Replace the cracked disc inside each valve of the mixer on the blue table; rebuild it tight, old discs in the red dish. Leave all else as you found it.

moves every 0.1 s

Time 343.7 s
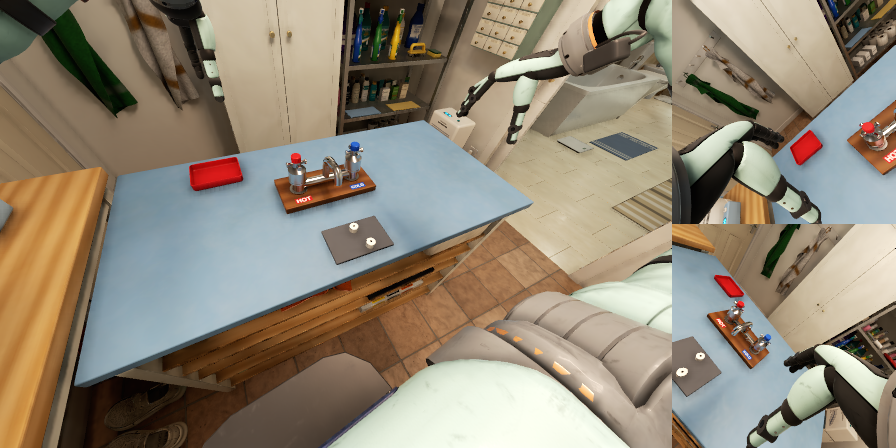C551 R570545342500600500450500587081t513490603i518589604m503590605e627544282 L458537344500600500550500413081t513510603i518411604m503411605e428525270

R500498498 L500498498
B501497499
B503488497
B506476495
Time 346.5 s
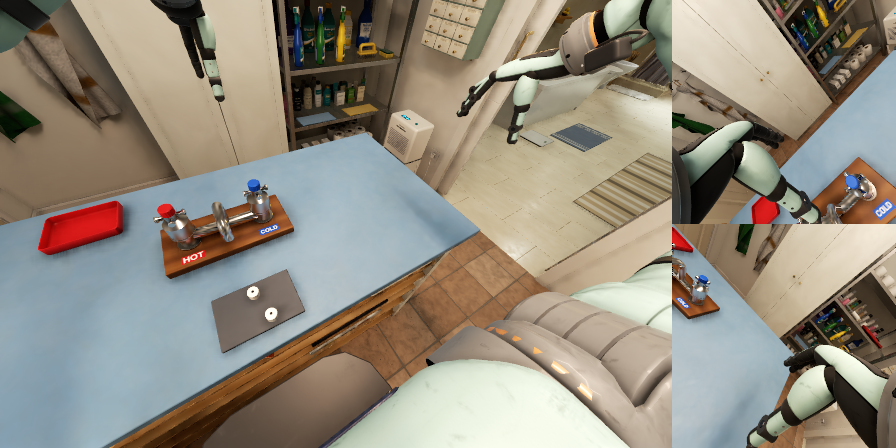C551 R571545342500600499450500587081t513490603i518589604m503590605e627543282 L459537344500600500550500413081t513510603i518411604m503411605e428523269

R499516500e498519504 L499517500e494504499
R499514499e498518503 L499515499e495502498
R500508497e499513501 L499508497e497497497
R501500496e500505499 L500498495e500492496
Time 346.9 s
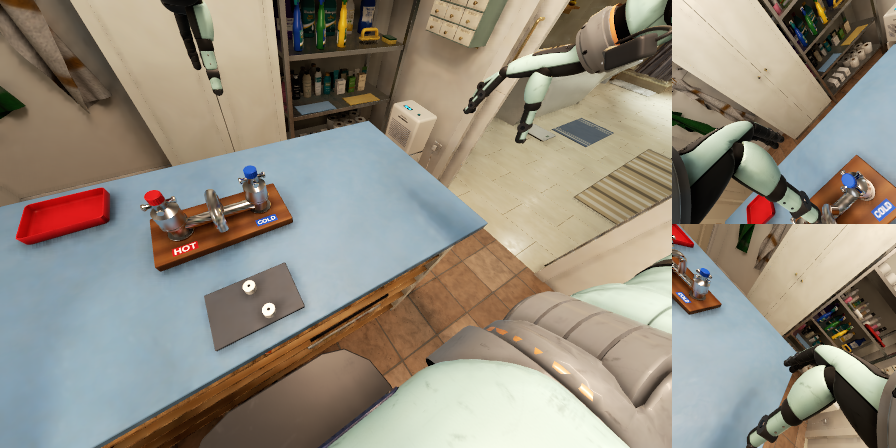C552 R573544338500600500451500587081t513490603i518589604m503590605e629544279 L461536341500600500549500413081t513510603i518411604m503411605e427516265

hold
hold
hold
hold
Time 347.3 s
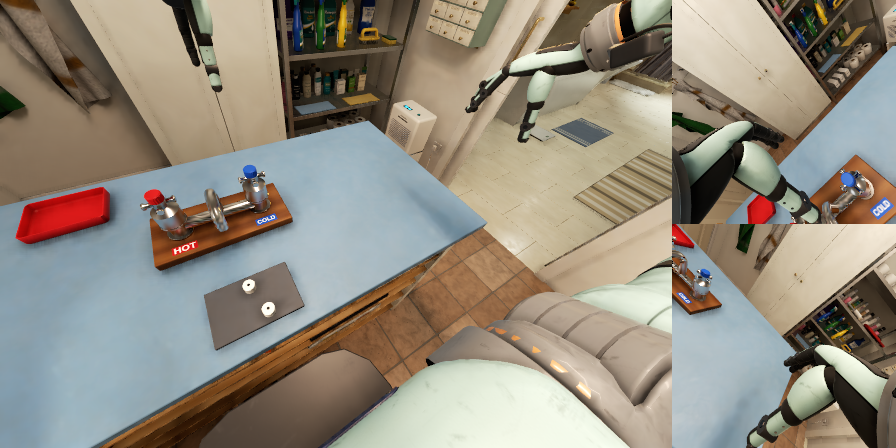C552 R573544338500600500451500587081t513490603i518589604m503590605e628544279 L461535340500600500549500413081t513510603i518411604m503411605e427515264

hold
hold
Li501500500m501500500
Li502500500
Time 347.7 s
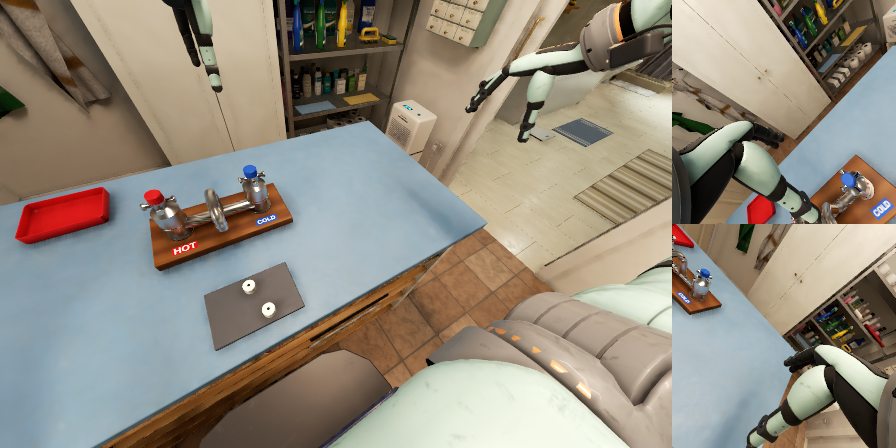C552 R573544338500600500451500587081t513490603i518589604m503590605e629544279 L461536340500600500549500413081t513510603i518411604m504411605e427515264

Lm502500500
hold
hold
R499498498
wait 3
Ri501500500m501500500
Ri502500500
Rm502500500
hold
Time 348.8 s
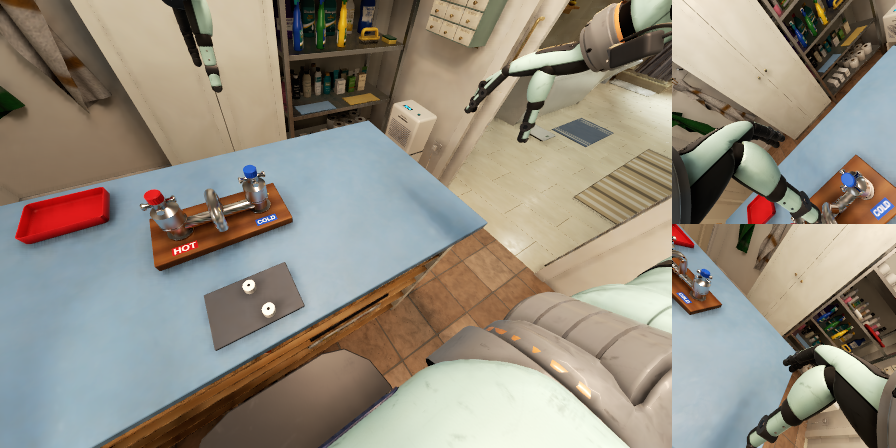C552 R573544338500600500451500587081t513490603i520589604m505590605e629544279 L461536340500600500549500413081t513510603i520411604m506411605e427515264

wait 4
R499499499
R498501501500500501500
R497504503499499503500e499509505
R496506505499499504500e498513508
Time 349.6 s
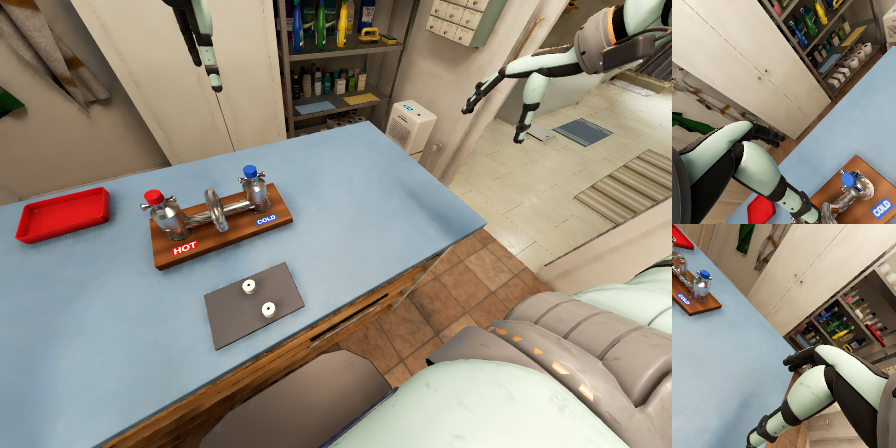C552 R572545339498600499450500587081t513490603i520589604m506590605e628545280 L461536340500600500549500413081t513510603i520411604m506411605e427515264

R494508508498499505500e497514510
R491510510498498506500e495515513
R487512512498497506500e494519516
R482513513498496507500e491520520 Le501501501
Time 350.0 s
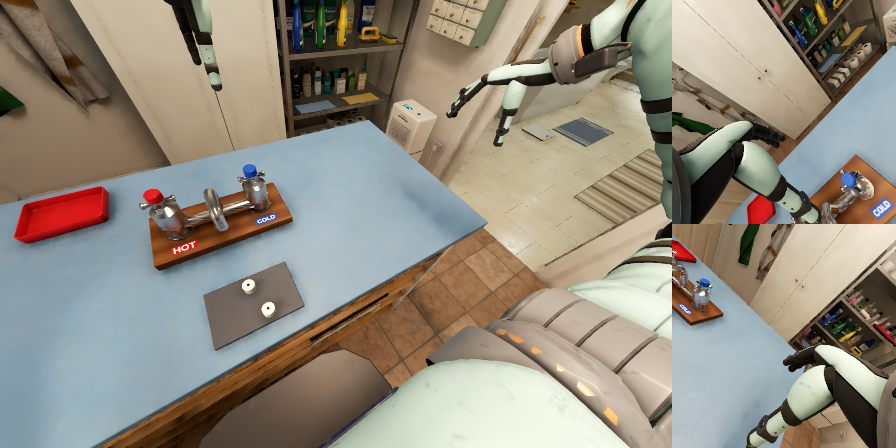C552 R568550344490599495447499585081t513490603i520589604m506590605e626552285 L461535340500600500549500413081t513510603i520411604m506411605e427515264

R476514514498495507500e487520523
R470514514497494507500e485519525
R465512514497492506500e481517529
R459510513498491505500e477514531
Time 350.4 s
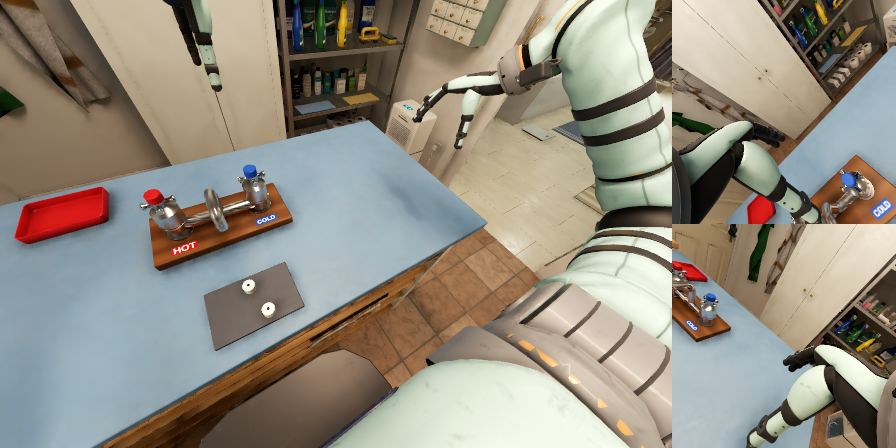C552 R555557351481597489440497580081t513490603i520589604m506590605e619559296 L461535340500600500549500413081t513510603i520411604m506411605e427515264

R453508512499490504500e474512532
R449504509500489503500e471506533
R447502506501489502500e470503532
R445499503502489500500e468498531
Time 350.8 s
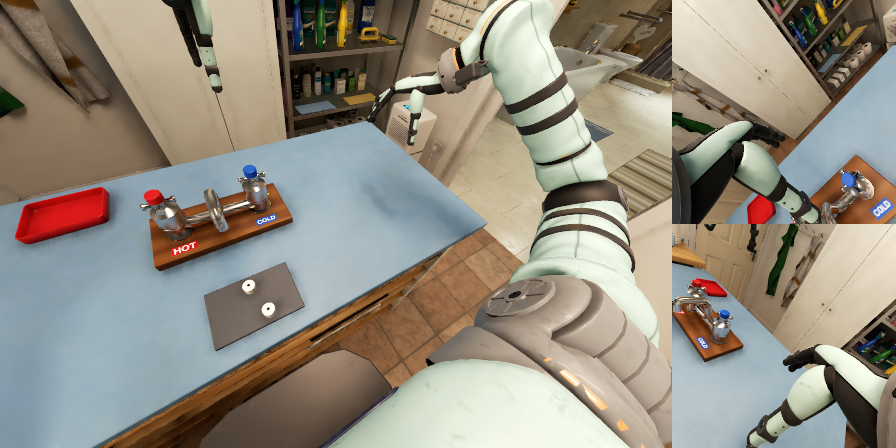C552 R533560355479597484428496569081t513490603i520589604m506590605e607561311 L461536340500600500549500413081t513510603i520411604m506411605e427515264

R446496500503488499500e465493530
R449493497504489498500e466488526
R453492495505490497500e467484523
R457491493506491496500e470482519
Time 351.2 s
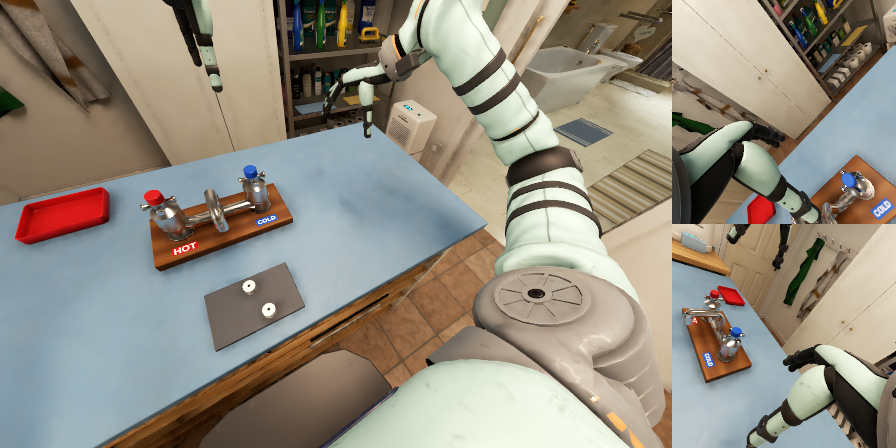C552 R511559355487598486417497555081t513490603i520589604m506590605e593555322 L461536340500600500549500413081t513510603i520411604m506411605e427515264

R462492493507492495500e473481515
R468491494506493495500e475480512
R474491494506495496500e481482508
R480492494506496497500e483484506
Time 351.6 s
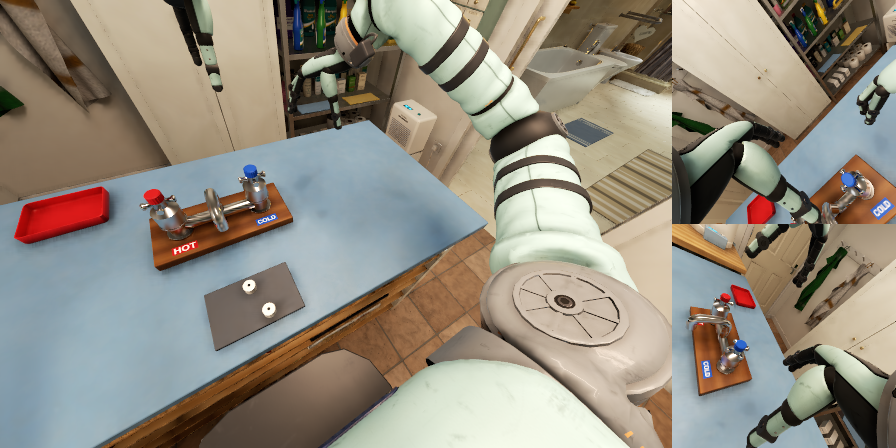C552 R497556354496600494411499546081t513490603i520589604m506590605e582545328 L461535340500600500549500413081t513510603i520411604m506411605e428515264

R485493495505497497500e487487504
R489494496504498498500e489490503
R493496497502499499500e493495502
R497498498e497499501
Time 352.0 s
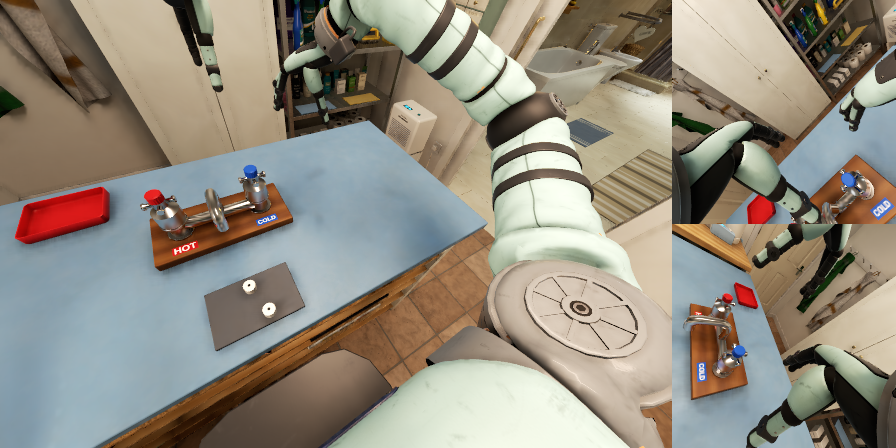C552 R492554353500600500410500543081t513490603i520589604m506590605e578541329 L461535340500600500549500413081t513510603i520411604m506411605e428515264

hold
hold
hold
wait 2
R499498498
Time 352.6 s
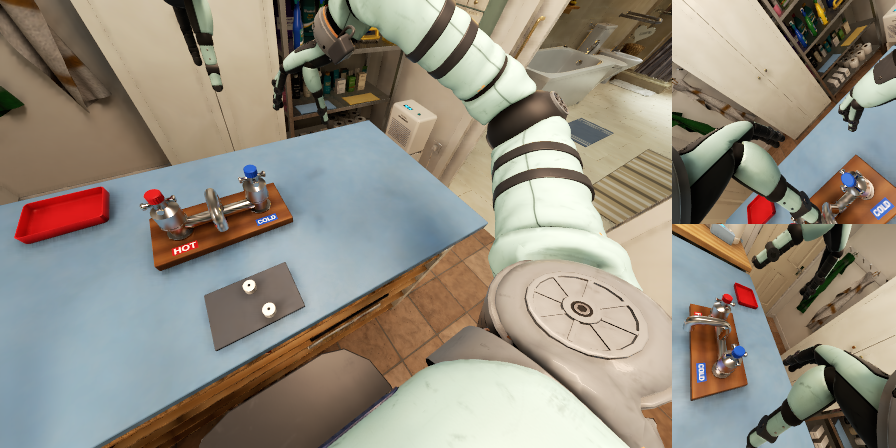C552 R492554353500600500410500543081t513490603i520589604m506590605e578540329 L461535340500600500549500413081t513510603i520411604m506411605e428515264

R499497497
hold
R500497498
hold
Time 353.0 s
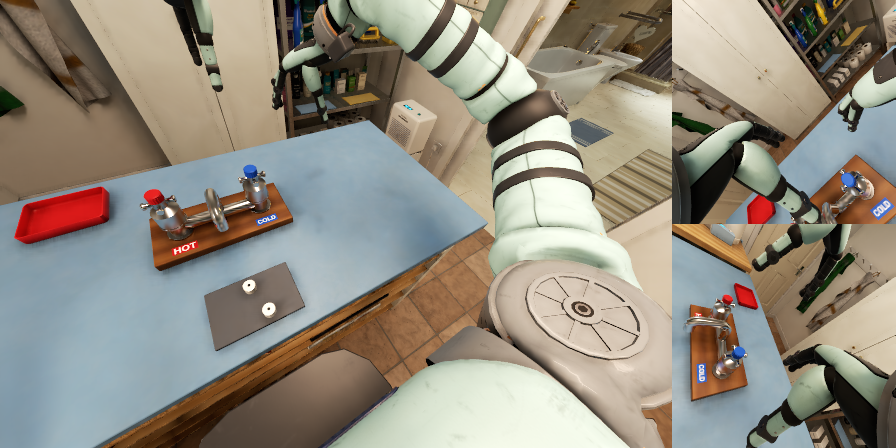C552 R492553352500600500410500543081t513490603i520589604m506590605e578540329 L461535340500600500549500413081t513510603i520411604m506411605e428515264

hold
Rt500502501i500495501m500497500 L495504496500508500500t500498501i500505501m500503500
R499499498501501500500t500508501i500489501m500492500 L489510493501517500500t500492501i500511501m500508500
R493502496501509499500t500512501i500486501m500488500 L480517489500527500500t500488501i500514501m500512500
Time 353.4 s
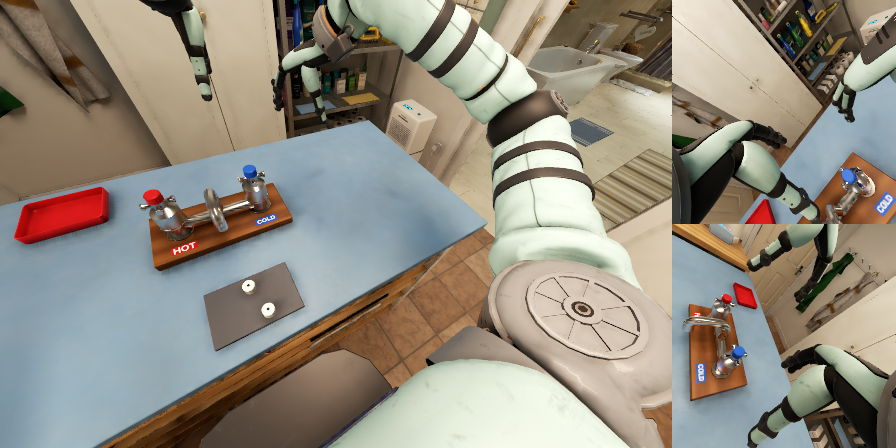C552 R491554352500600500411500545077t513493604i520581606m505584605e578540329 L458539338500600500533501406077t513507604i520419606m505416605e421518263

R487506495500520499500t500512501i500488500m500488500 L474523486499537499500t500488501i500512500m500512500
R480510493500534500500i500489500m500488500 L468528483500546499500i500511500m500512500
R475514491500546500500t500505499i500496500m500489500 L466532482500552500500t500495499i500504500m500511500
R472517489500552500500t500503498i500496500m500495500 L465534482500554500500t500497498i500504500m500505500
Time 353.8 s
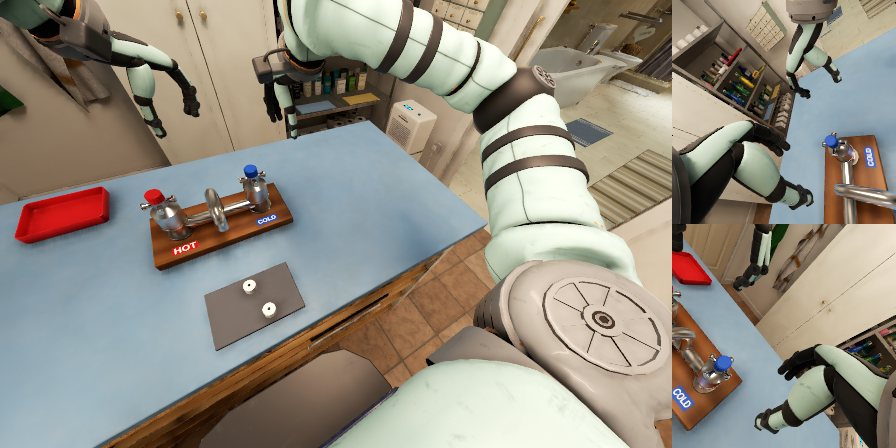C552 R482560350501600499450501587053t513505605i520570606m505570605e570534330 L445552332499600500462500407053t513495605i520430606m505430605e402539256

R470518489501555500500t500507499m500496500 L465534482499554499500t500493499m500504500
R470518490501557500500i500494499m500495499 L465534482499553500500i500506499m500505499
R471518490501556500500t500501500i500499500m500498500 L467533482500552500500t500499500i500501500m500501500
R474518490501552500500t500504500i500498500m500498500e427469473 L473529485500547500500t500496500i500502500m500502500
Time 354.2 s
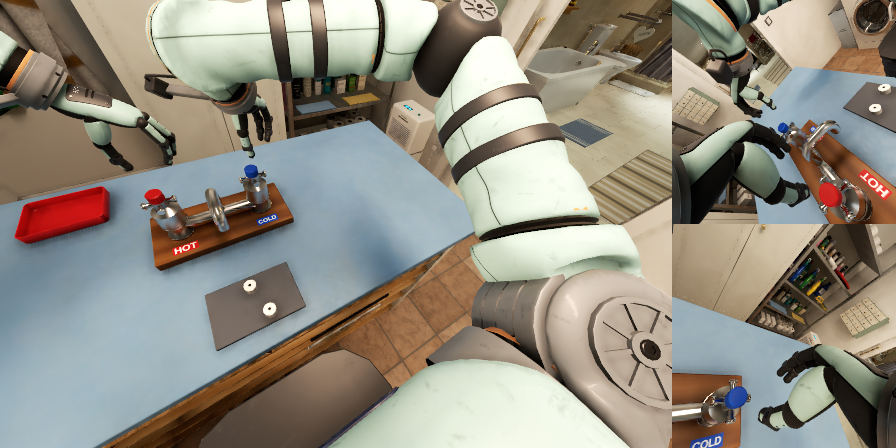C552 R469569346501600499531501595044t513510605i520566605m505566605e541520327 L430568324500600501408500462044t513490605i520434605m505433605e399554253

R479516491501546500500t500501500i500502500m500502500e434471465 L480524489499540500500t500499500i500498500m500498500
R489512495501534501500e451477467 L490517493499528500500m500499500
R497508498501521501500e469487476 L498510496500518500500
R502503500501510501500e485496489 L502504498500509501500
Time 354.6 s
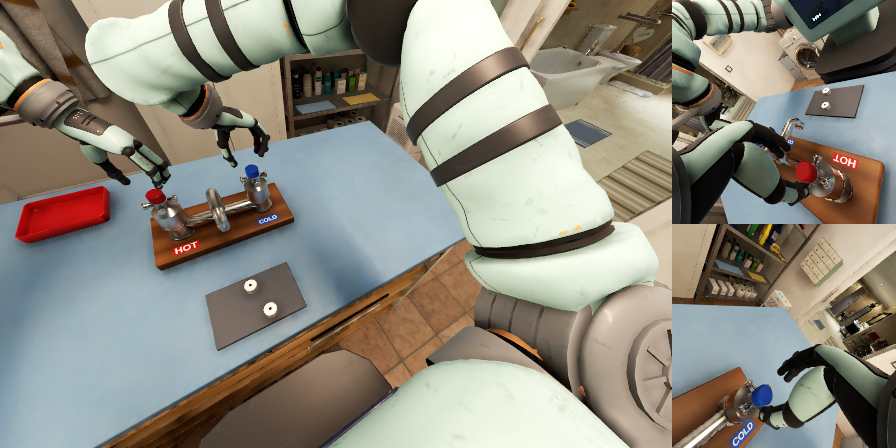C552 R465575344500600500570500571044t513511604i520567605m505568605e519509313 L425575322501600501400501499044t513489604i520433605m505433605e403555256

hold
hold
hold
hold
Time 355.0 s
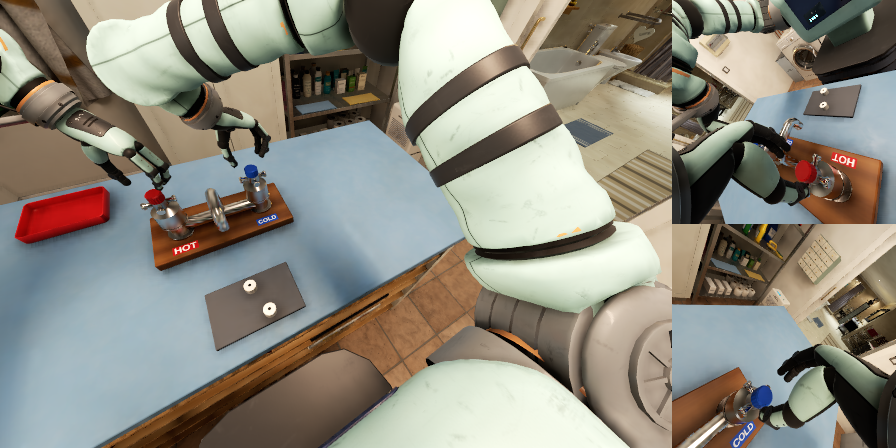C552 R465575344500600500571500571044t513511604i520568605m505568605e518509313 L425575322500600500400500500044t513489604i520432605m505432605e403555257

hold
L502497498
R502499499
L502498498
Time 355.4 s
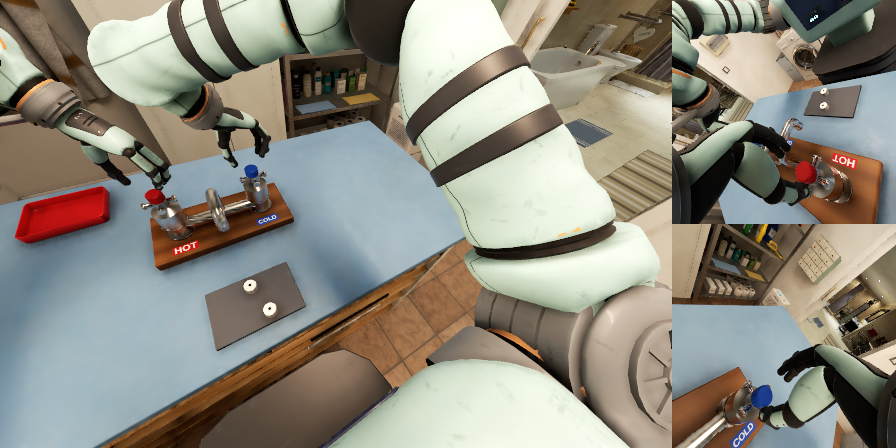C552 R465575344500600500570500571044t513511604i520568605m505568605e519509313 L425575322500600500400500500044t513489604i520432605m505432605e403555257

hold
L501498499
L501498499
R502502500t500505500i500495500m500495500 L501502499t500495500i500505500m500505500
R502510500 L502511500t500491499i500504500m500504499
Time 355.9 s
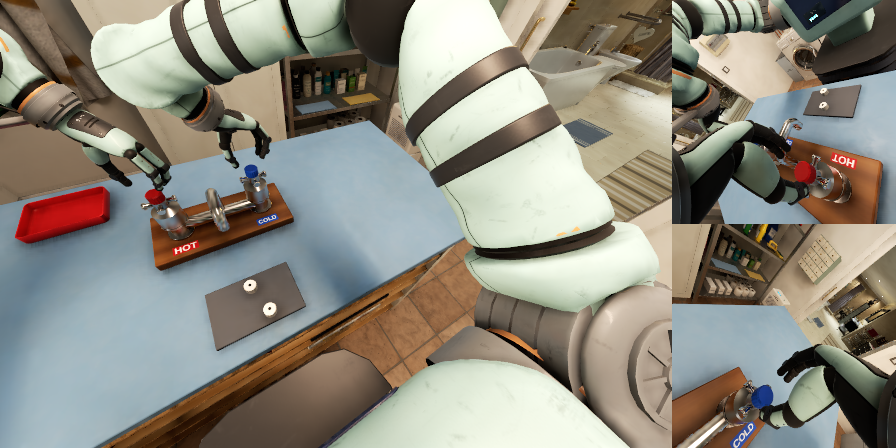C552 R465576345500600501570500571040t513513605i520565605m505566605e519509313 L425576322500600500400500500040t513487605i520435605m505435605e403555257

R502516500 L502516500499500500500t500499500i500501500m500501500
R502515500t500509499i500496500m500497500 L501516500t500497500i500502500m500502500
R501510499t500501500i500499500m500499500 L501511499t501484497i499509499m500509499
R501503499t500507499i500496500m500496500 L501504498t500498500i500501500m500501500
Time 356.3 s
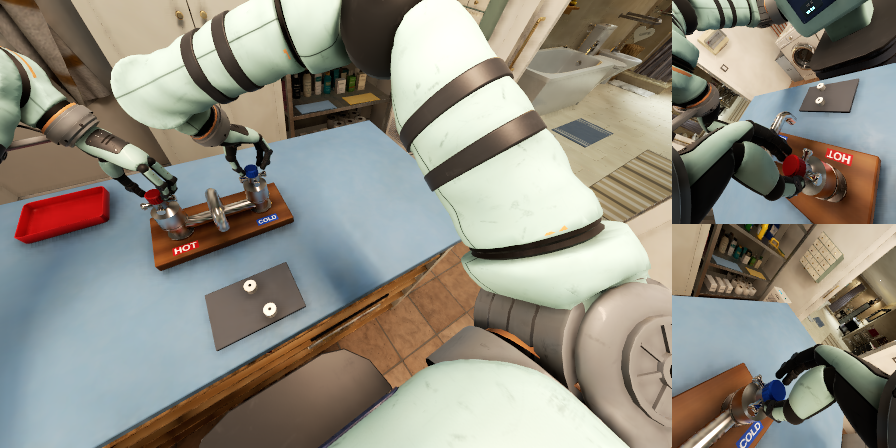C552 R465582344500600500570500571031t513519604i520561605m505562605e518512314 L426582322500600499400500500025t513478604i519440605m505440604e403559256

R501499499500500500500t500497500i500501500m500500501 Lt500503500i501499500m500499500
Rm500501500 Lt500507501
Rm500502500 Lm500499501
Rt500504500i500496500m500495500 Lt500496500i500504500m500504500
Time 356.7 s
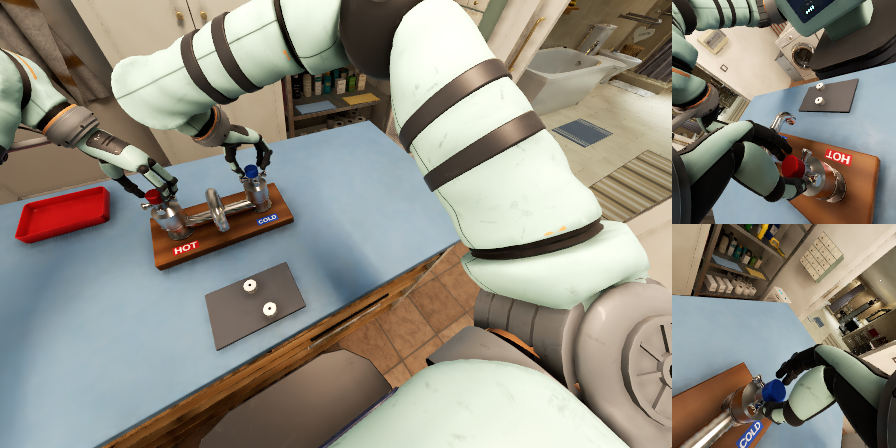C552 R465582345500600500570500571033t513517604i520562605m505562605e518513315 L426582322500600499400500500034t513484605i520437605m506437605e403560256

Rt500504500m500495500 Lm500504500
Rt500504500m500495500 Lt500494500i500504500m500505500
Rt500499500i500496500m500495500 Lt500496500i500504500m500504500
Ri500496500m500495500 Lt500496500i500504500m500504500
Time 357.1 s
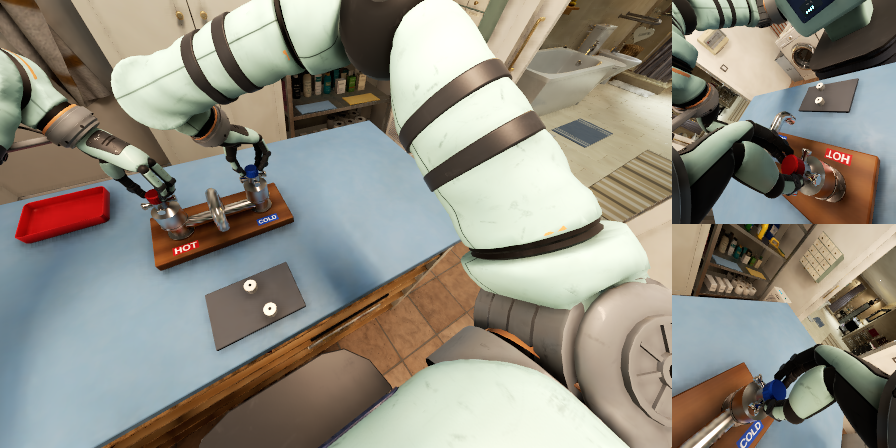C552 R465582345500600500570500571024t513519604i520557605m505556605e518513315 L426582322500600499400500500023t513479605i520443605m505443605e403560256

Ri500496500m500495500 Lt500501500i500504500m500505500
Ri500495500m500500499 Lt499500500i499500500m500501500
Rt500504500i500498500m500498499 Lt501489497i499503499m500504498
Rt501512497i499496498m500494497 Lt502477492i499508497m499508496
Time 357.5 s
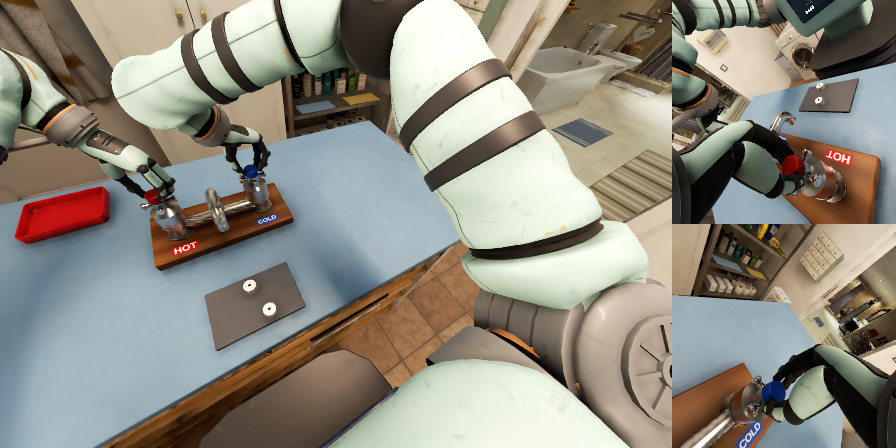C552 R465582345500600500570500571022t513519604i520554606m505554605e518513314 L426583322500600499400500500021t513478604i520444605m506445605e403560256

Rt501517496i499493497m500492497 Lt503470488i498513496m499513495
R501498499500497500500t501518495i499491497m499491497 L501498499501497500500m499513495
R501498499500489500500t501520494i499490497m499490496 L502498499501489500500i498513496
R501498499500483500500t502521493i498489496m499489495 L502498499500483501500
